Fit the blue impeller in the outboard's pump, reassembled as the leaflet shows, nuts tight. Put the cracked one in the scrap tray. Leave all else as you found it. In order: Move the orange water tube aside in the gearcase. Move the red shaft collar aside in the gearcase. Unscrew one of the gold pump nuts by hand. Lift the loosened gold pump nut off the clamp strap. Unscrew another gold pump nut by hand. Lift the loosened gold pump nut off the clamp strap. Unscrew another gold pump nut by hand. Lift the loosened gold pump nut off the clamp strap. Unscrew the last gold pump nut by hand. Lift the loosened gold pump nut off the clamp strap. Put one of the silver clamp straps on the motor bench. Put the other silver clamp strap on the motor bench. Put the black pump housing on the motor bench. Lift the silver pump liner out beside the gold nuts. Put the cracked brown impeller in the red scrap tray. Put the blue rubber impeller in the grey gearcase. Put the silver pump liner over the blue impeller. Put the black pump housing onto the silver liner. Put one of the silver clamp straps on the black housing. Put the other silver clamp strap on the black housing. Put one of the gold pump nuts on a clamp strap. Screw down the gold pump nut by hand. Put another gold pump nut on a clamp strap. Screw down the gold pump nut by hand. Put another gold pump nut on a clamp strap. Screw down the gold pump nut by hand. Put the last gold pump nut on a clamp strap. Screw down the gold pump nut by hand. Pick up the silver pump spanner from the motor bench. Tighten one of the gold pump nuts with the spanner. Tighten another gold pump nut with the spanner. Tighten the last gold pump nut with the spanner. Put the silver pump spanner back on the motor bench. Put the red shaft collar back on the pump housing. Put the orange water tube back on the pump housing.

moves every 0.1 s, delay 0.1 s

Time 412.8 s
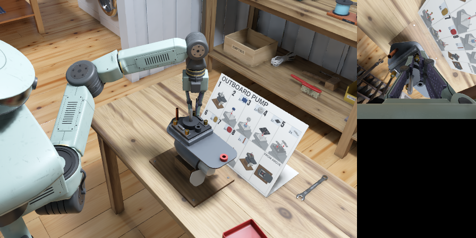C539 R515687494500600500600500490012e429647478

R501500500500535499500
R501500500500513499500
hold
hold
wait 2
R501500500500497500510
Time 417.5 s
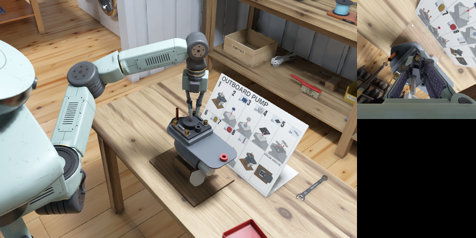C539 R515687494499600500598500479012e429648479

R501500500500513500500
hold
hold
R501500500500496499510
R501500500500490499507
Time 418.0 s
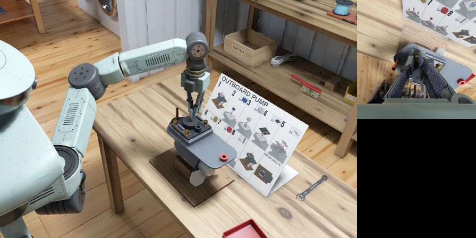C539 R515687494499600500587500450012e430650479

R501500500501471500500
R500500499500452501500e499492497
R500500499500443500500
R500500500500441500500
R500499500500441500500
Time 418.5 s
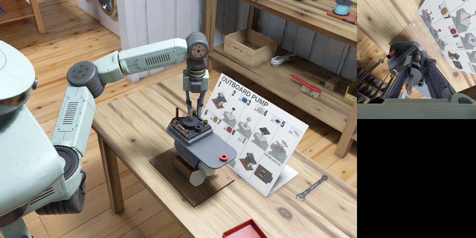C539 R515687494500600500600500500019e429647478

R500500500500442500500e498490496
R500500500500441500500
R500500500500447500481
R500500500500470500500
R500500500500498500500
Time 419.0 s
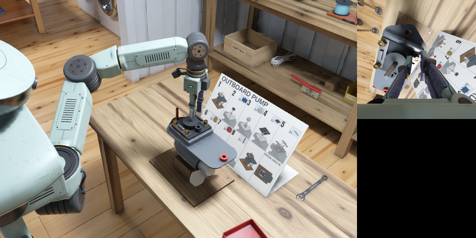C539 R515687494500600500536500593019e428640475

R500500500500527500500
R500500500500548500500
R500500500500557500500
R500500500500559500500
R500500501500558500500
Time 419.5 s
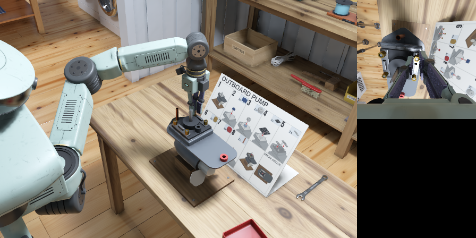C539 R515686494500600500578500562013e428643477

R501501501500559500500
R501501501500559499500e502514505
R501501500500555499510
R501501500500531500507
R500500499500507500500
